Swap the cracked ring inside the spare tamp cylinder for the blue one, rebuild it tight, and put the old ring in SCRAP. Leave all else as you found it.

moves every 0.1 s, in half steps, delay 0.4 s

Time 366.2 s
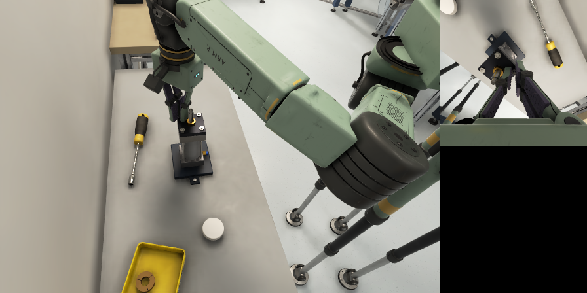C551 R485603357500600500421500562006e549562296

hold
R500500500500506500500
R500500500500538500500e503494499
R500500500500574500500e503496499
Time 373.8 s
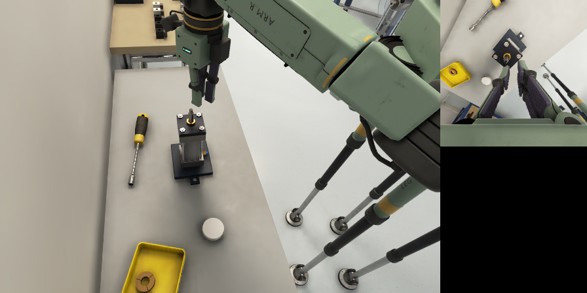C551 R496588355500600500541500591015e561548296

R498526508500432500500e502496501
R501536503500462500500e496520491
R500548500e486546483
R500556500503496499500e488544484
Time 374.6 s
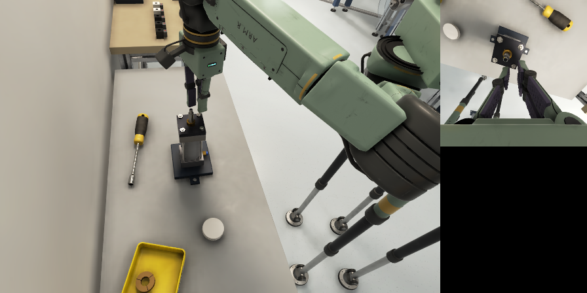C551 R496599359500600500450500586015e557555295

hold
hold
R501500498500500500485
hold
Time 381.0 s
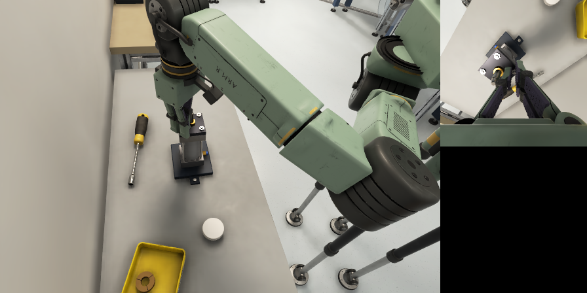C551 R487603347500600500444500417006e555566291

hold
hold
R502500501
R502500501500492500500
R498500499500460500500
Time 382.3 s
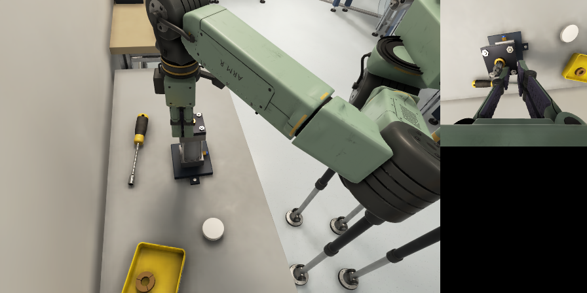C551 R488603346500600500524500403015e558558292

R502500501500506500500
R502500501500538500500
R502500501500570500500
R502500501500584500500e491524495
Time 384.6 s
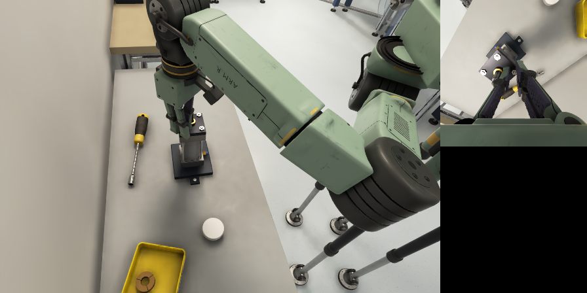C551 R488603347500600500443500418014e555566291

R503440499500498500540
R502440496500494500540
R508456481500484500540
R516476463500474500536e533480489
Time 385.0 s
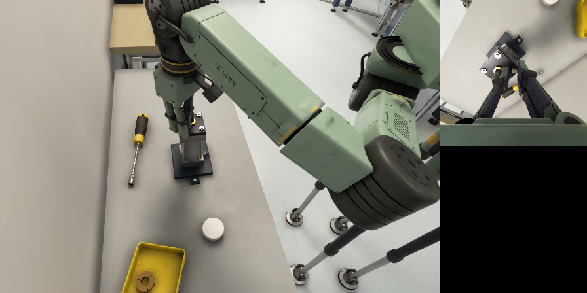C551 R487599347500600500443500418015e554564292

R528494431500468500500
R540508410500468500500
R545526395500468500500
R545540397501468498500
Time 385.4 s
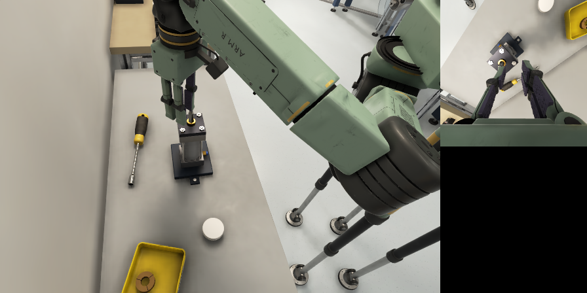C551 R489588344500600500450500413040e558558292

R542562406499468497500e587512470
R537582415498468499500e585504478
R531596435498468499500e565526481
R522608451500468500500e546546482
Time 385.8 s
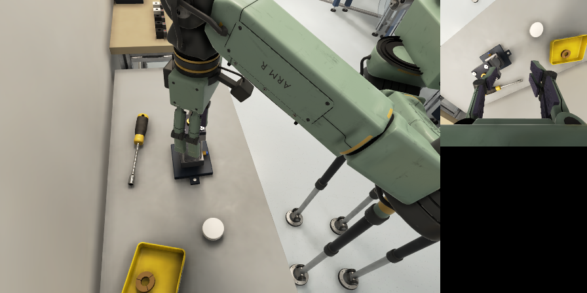C551 R497592324499600501473500404063e575563283

R513612468500468500500
R509606480500468500500
R505578491500474500500
R502556496500478500500
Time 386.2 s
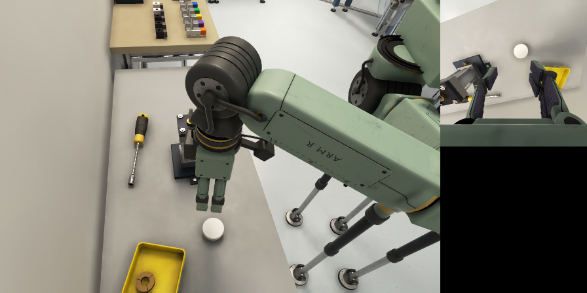C551 R505610308500600500497500400063e590568279

R500526500499488502500
hold
hold
hold
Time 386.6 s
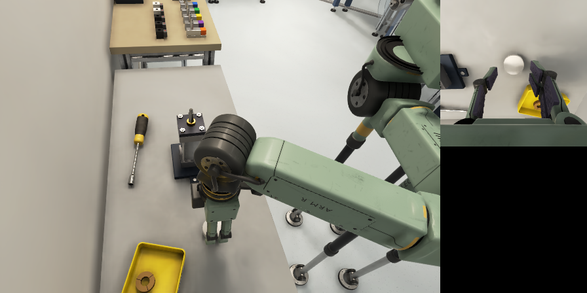C551 R506629304500600501517501401063e592576277

hold
R499502502
R501506503
R502510501
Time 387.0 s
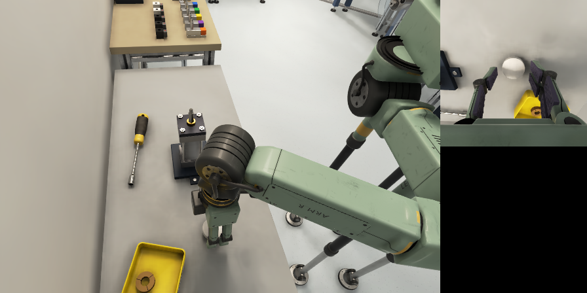C551 R506633304500600500522500403063e593577277

R500510500
R500510500
R500510500
R500510500
R500510500
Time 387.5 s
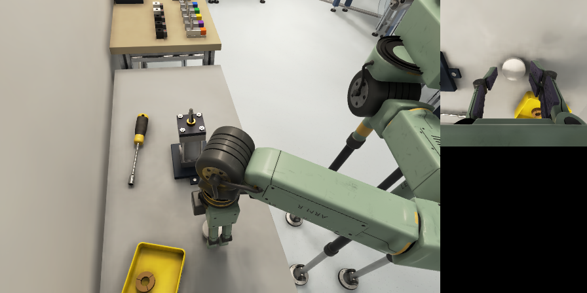C551 R506634304499600500522500403063e593578277

R500510500
R500508500
R500504500
hold
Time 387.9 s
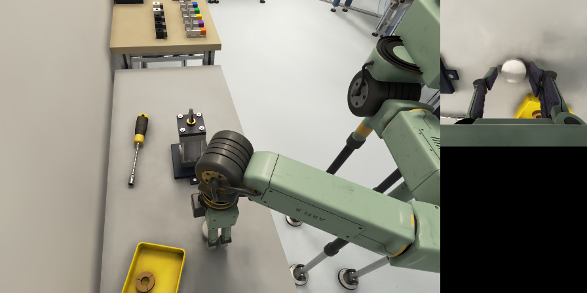C551 R506637304500600500522500403063e593579277

R500500500500500500477
hold
hold
hold
hold
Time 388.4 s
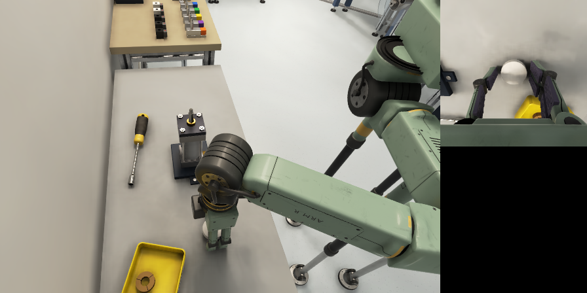C551 R507638304500600500522500403063e593579277

hold
hold
R500500500500500500492
hold
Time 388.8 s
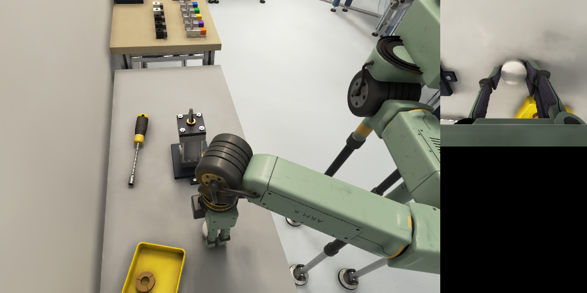C551 R507638304500600500522500403046e593579277

hold
hold
hold
R500474500
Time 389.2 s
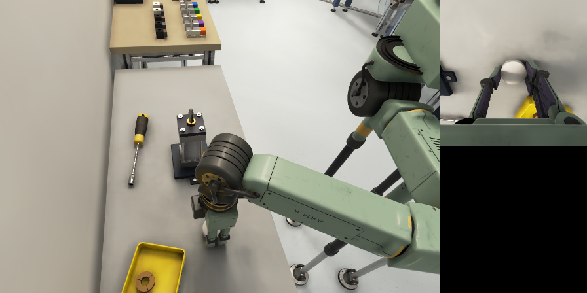C551 R506638304500600500522500403046e593579277

R499444502
R498414508
R497396514
R491386525
R489384537501502498500
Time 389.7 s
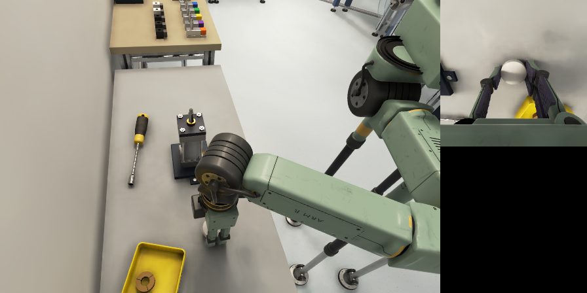C551 R506636304500600500522501403045e593578277

R484392555
R477402572
R472418589498502499500e440440536
R469438599e436446538
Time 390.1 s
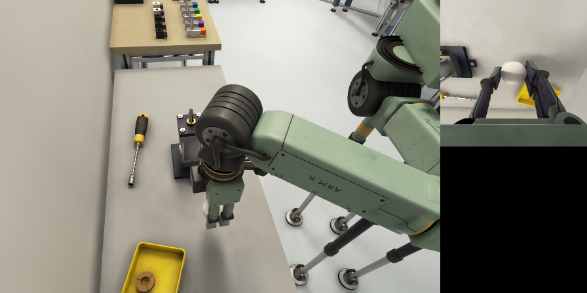C551 R505611308499600500522500403045e589564280

R467458607500502500500e424474536
R465472611e413498535
R467488603
R476500582502502501500
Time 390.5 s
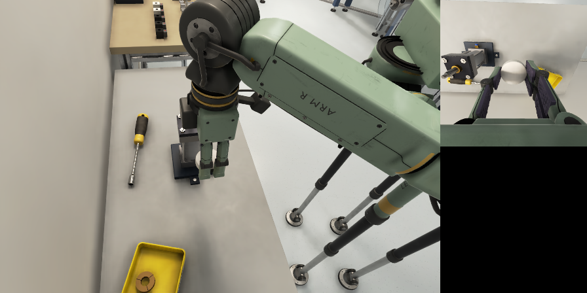C551 R501593322500600500521500402045e580555285

R486512551
R492520523
R496516507
hold
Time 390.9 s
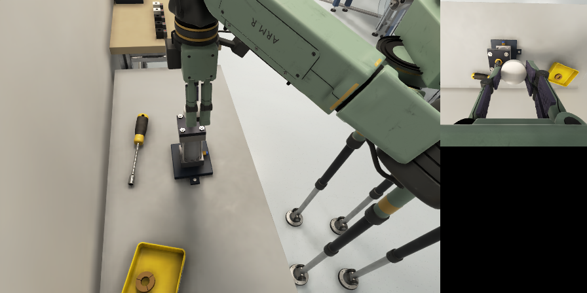C551 R493586348500600499520499402045e560550295

hold
R500500500
hold
R500502500
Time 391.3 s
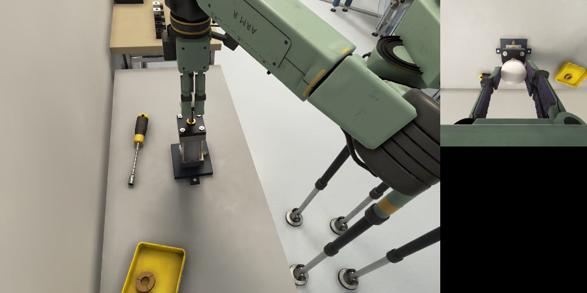C551 R491589353500600500519500402045e558551296

hold
R501506498
R500508500
R500508500
R500508500
R500508500
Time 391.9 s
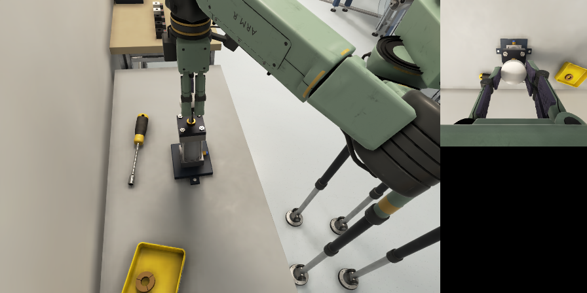C551 R491589353500600500519500402045e558551296

R500508500
hold
hold
hold
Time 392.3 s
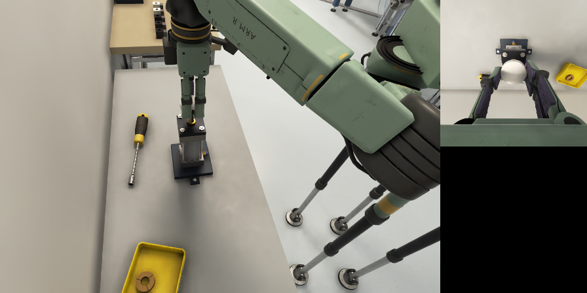C551 R492591353500600500519500402045e558552295

R500508500
R500516500
R500518500
R500522500
R498524499
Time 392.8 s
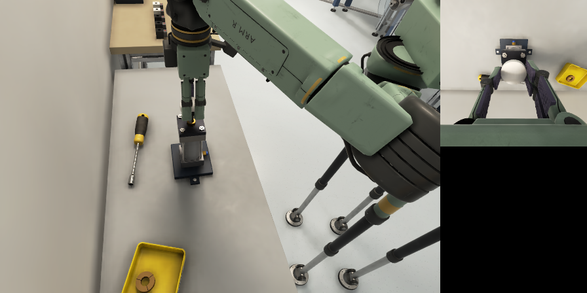C551 R492592353500600500519500402045e558553295

R498524499
hold
R500522500
R500514500
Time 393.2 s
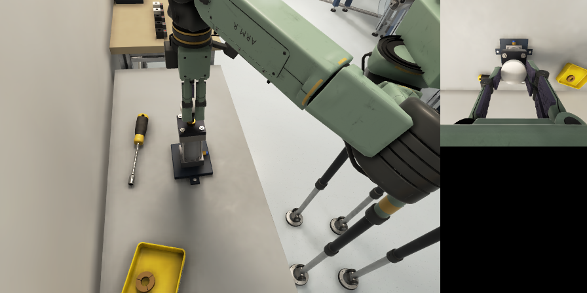C551 R492593353499600500519500402045e558553295

R500506500
R500498500
R500494500
R500492500
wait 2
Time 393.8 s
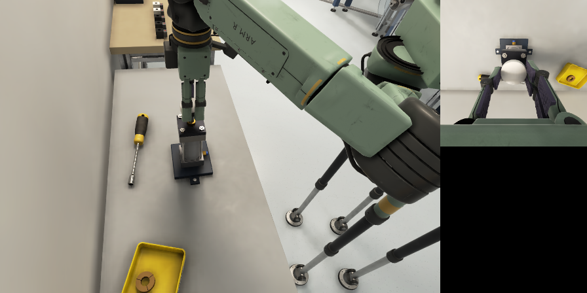C551 R492593353499600500519500402045e558553295

hold
R500502500
R500506500500500500517
hold
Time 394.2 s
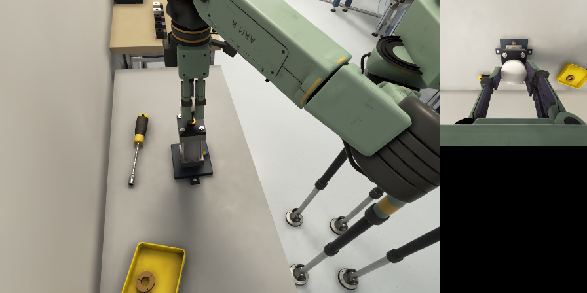C551 R491592353500600500519500402045e558553295

hold
hold
hold
hold
hold
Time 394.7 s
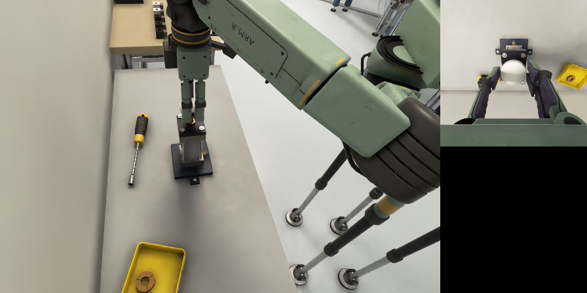C551 R491593353499600500519500402060e558553295

hold
R500480500
R503460499
R506450501
R512452502e509474509
R533458506e520474504
